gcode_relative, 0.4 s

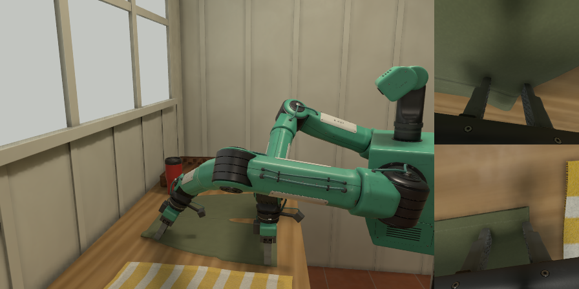R 411 202 18, 0 0 -100, -28 96 0, 42. L 807 203 17, 49 13 -86, -27 96 0, 42. Base. Camera 124 1153 585, 42 -88 -21, -90 -43 -1

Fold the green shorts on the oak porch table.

T1 G91 G1 X-0.2 Y-0.4 Z-4.8
